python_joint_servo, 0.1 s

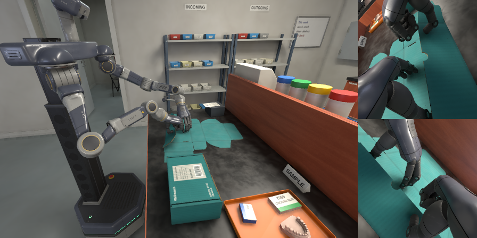R joints 42 41 -82 97 21 -58 28, 531 -64 860, 16 7 -98, 91 38 17, 5, tips 18 22 105, 21 42 63, 6 44 75, -10 40 67, -21 39 60. L joints 26 58 -75 63 82 -59 -48, 559 46 836, 2 0 -100, -29 96 -1, 92, tips 15 6 124, 20 -98 126, 3 -104 124, -12 -100 122, -28 -99 105. Torso joints 581. Base. Camera 568 -869 1337, -3 90 -44, 100 2 -2
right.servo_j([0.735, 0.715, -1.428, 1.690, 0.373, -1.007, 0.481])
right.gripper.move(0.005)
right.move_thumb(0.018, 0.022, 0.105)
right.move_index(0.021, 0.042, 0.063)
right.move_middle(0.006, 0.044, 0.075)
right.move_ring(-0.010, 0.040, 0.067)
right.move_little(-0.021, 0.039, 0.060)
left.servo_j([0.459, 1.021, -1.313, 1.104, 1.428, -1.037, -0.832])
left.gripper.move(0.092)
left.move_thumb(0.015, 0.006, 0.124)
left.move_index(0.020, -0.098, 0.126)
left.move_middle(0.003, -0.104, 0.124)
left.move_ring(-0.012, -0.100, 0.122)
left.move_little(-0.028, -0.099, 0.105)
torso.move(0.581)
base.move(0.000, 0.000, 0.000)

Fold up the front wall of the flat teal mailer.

right.servo_j([0.725, 0.718, -1.424, 1.664, 0.378, -0.989, 0.476])
right.gripper.move(0.004)
right.move_thumb(0.017, 0.024, 0.106)
right.move_middle(0.006, 0.044, 0.074)
left.servo_j([0.448, 1.004, -1.319, 1.070, 1.436, -1.036, -0.868])
left.gripper.move(0.077)
left.move_thumb(0.015, -0.006, 0.126)
left.move_index(0.021, -0.094, 0.127)
left.move_middle(0.004, -0.101, 0.125)
left.move_little(-0.028, -0.100, 0.105)
torso.move(0.580)
